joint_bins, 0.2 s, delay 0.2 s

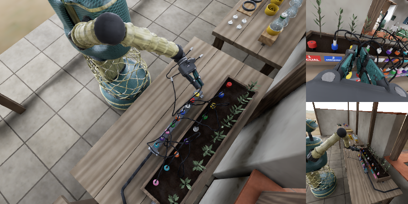R joints 133 10 38 119 45 80 140, 795 -62 164, 90 -33 -29, -34 -94 0, 11. Torso joints 512. Camera 931 -605 1100, -28 30 -91, 81 59 -5

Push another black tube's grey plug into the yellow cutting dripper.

118 120 117 113 111 141 138 0 129
